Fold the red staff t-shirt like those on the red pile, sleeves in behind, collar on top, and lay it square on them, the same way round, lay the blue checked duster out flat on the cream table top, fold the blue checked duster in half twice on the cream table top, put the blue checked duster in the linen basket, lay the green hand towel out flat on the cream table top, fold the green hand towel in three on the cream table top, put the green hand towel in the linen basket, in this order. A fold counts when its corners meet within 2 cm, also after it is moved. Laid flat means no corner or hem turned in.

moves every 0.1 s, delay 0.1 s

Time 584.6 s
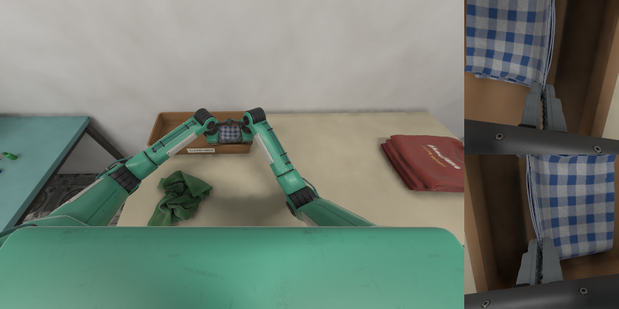C555 R512661389476594525490472595005e567637297 L487661388520594528498529404004e409620309 E500555

R501501493 L500501493
R501500495 L500500495
R501500497 L500500497
hold
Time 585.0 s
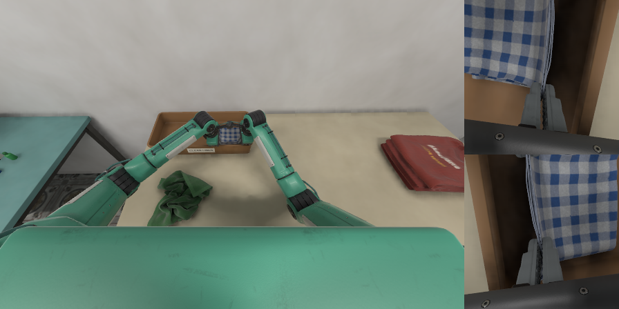C555 R512661387476594525490472595005e567638295 L487662385520594528498529404004e408621307 E500555

hold
R501499499500500499518 L500499499500500500518
hold
hold
hold
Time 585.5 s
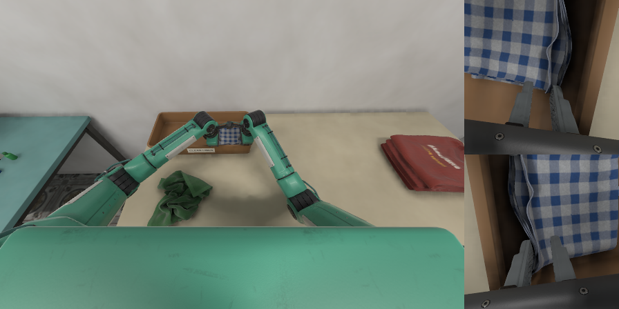C555 R513662386477594525490472595023e567638294 L487662385520594528498528404022e408621307 E500555

hold
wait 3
R499499499
hold
hold
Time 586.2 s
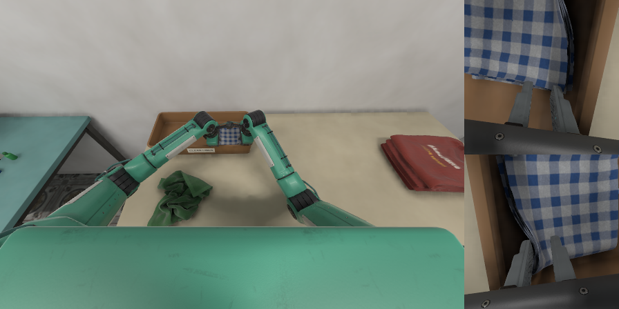C555 R512662386477594525490472595023e567638295 L487662385520594527498528404022e408621307 E500555

hold
R500496498 L500496498
R500493496 L500493497
R500490495 L500490496
R501489495 L500488495
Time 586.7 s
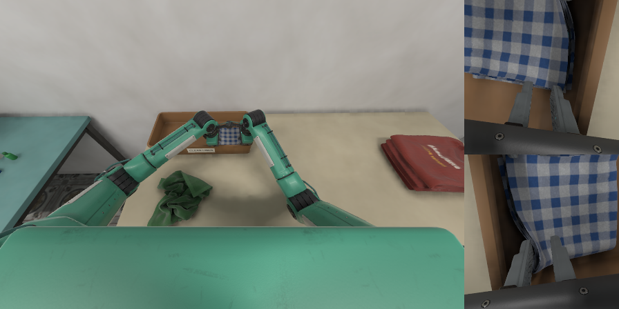C555 R512660386477594525490472595023e567638295 L487660385520594527498528404022e408621307 E500555

R501487496 L500487496499500500500
R500486497499500500500 L500487497
R500487498 L501487498499500500500
R500487499499500500500 L501487498
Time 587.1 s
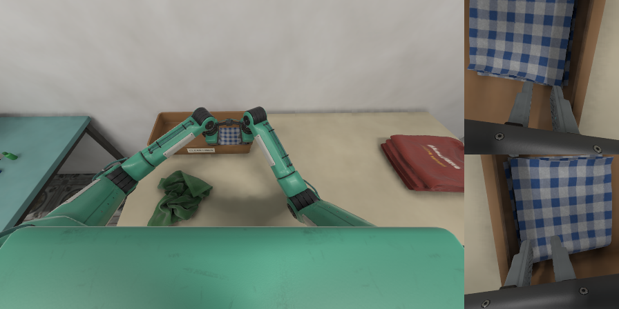C555 R512655384477594525490473596023e567638296 L487655384520594527498528404022e407619308 E500555

R500486499 L500487499499500500500
R500486500499500500500 L500487500498500500500
R500487501498500500500 L500486501
R501487501 L501487501499500500500
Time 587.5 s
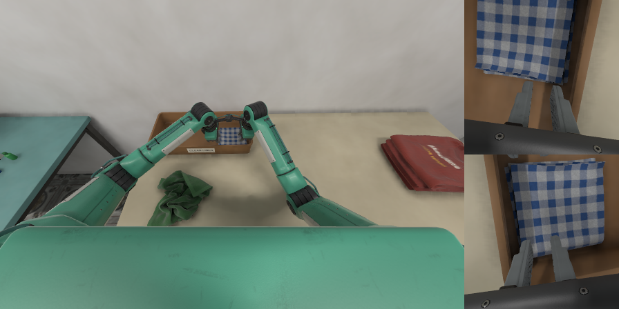C555 R512650385477594523490474596023e567636298 L487650384520595525498526403022e407617310 E500555

R501488501499500500500 L501488501499500500500
R501489500499500500500 L501488500
R500491500 L501490500499500500500
R500493500499500500500 L500493500
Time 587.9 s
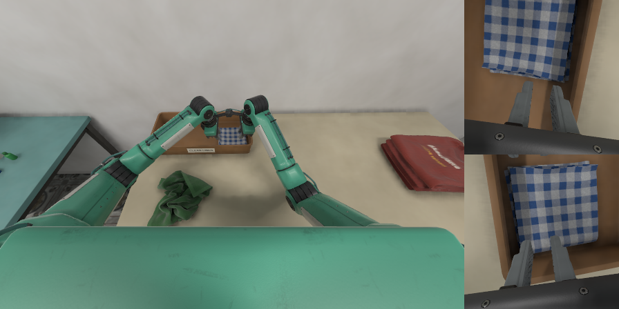C555 R512645385477595521490476597023e566634301 L487645384520595523498524403022e407615312 E500555

R500496500 L500496500
hold
hold
R504496495e498501498 L501501505499499502494
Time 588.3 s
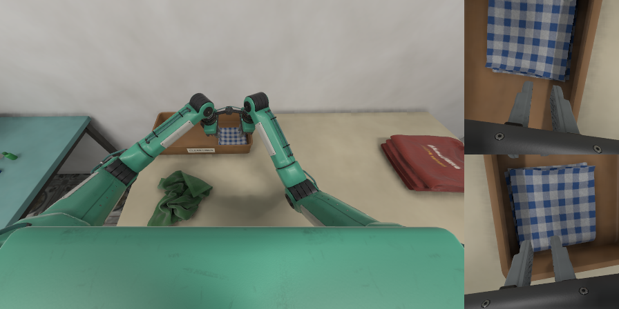C555 R512643386477595520490477597023e566633302 L487644385520595523498524403022e408614312 E500555

R507493492 L501503513497498504500
R510491489 L502504521496497506494
R512490488 L503505527496497508494
R513489486 L503506529496496509495
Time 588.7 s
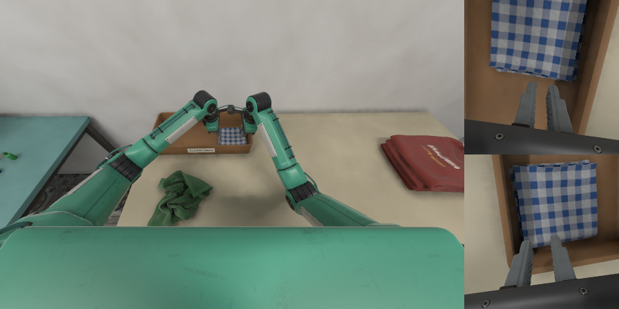C555 R515641383477595520490477597023e567634301 L487645390515597519500520402013e413612317 E500555

R512488486 L503506528496496508497
R512489486 L503508526497497507497
R512490485 L503512524498498506500
R512492485e515502497 L505517521499498503500
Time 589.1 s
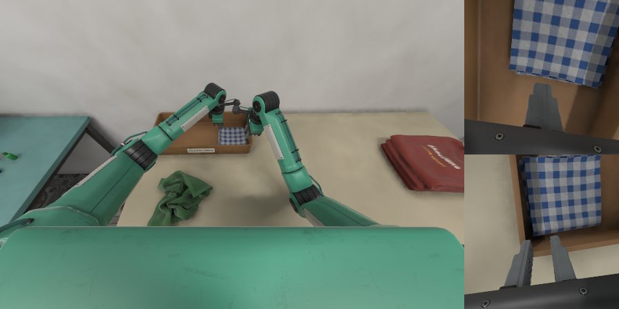C555 R520637377477595521490477597023e570636298 L488649403502599513503513401000e426605325 E500555

R511493485e522499499 L507521518
R510494486e526497500 L506524514
R509495487e525496500 L505522510
R507496489e520496500 L502518505
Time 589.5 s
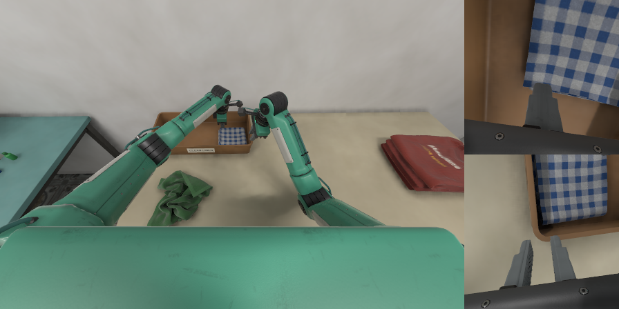C555 R525634371477595521490477597023e578636297 L491658411499599512504512401000e438601328 E500555

R504497491e514497500 L501513502
Re507498501 L499507500
R500499498 L500502499
hold
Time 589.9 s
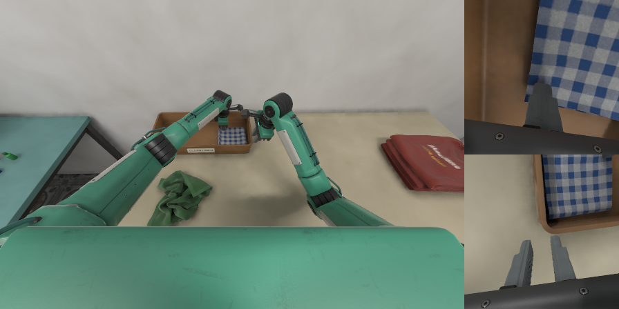C555 R527633368477595521490477597023e585635297 L491664413499599512504512401000e442602328 E500555

hold
hold
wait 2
L498498499
hold
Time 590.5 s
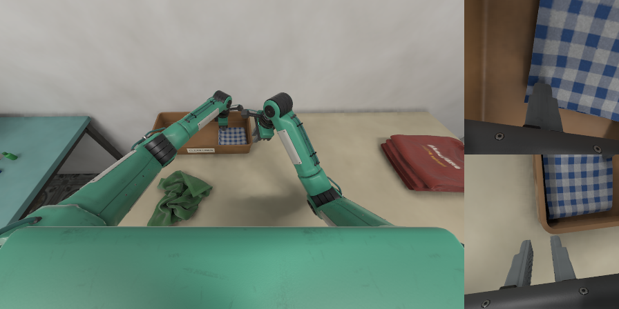C555 R527633368477595520490477597023e585635297 L491664413500599512504513401000e442602327 E500555

hold
L500499498
hold
L499499498
L497500499
L495501499
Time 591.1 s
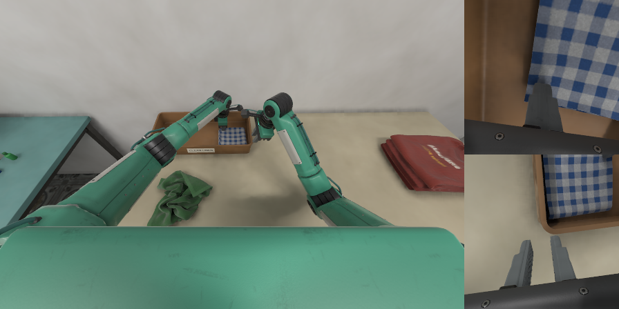C555 R527633368477595520490477597023e585635297 L491664413500599513504513401000e441602327 E500555

L494501499
L494501499
L494502499
L494502498
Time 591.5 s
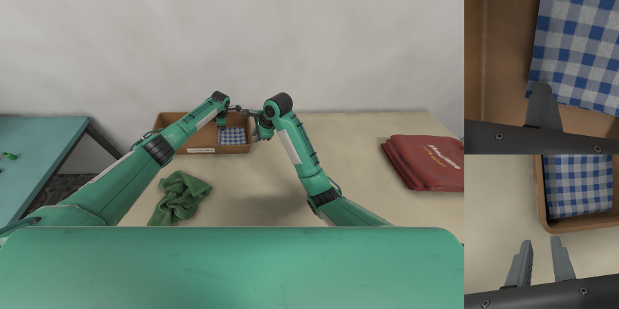C555 R527633368477595520490477597023e585635297 L489665413500599512504512401000e440603327 E500555

L494502498
L494502499
L496502499
L498502499
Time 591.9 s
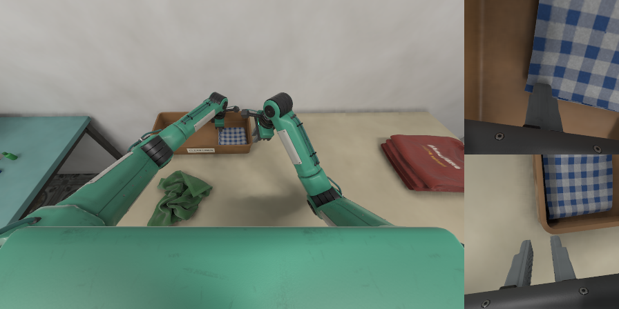C555 R527633368477595520490477597023e585635297 L487667413500599512504512401000e438603327 E500555

L498502499
hold
hold
hold
